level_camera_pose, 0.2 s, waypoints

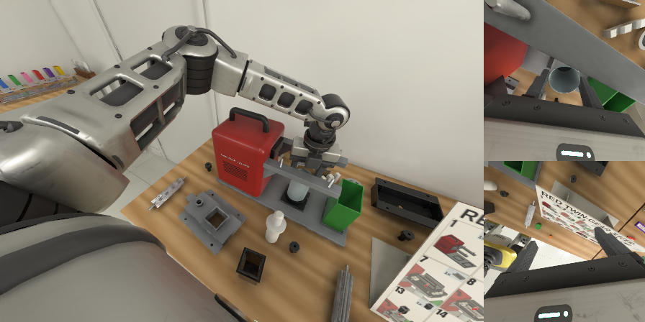R 432 154 55, 0 100 0, 99 0 15, 110. L 187 377 315, 1 100 1, 96 -1 -28, 58. Base. Head 31 45. Camera 513, 0 71 71, 100 0 0
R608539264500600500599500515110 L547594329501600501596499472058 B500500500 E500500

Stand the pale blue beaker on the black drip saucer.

R608539264500600500599500516110 L547597329500600500596500472048 E500499
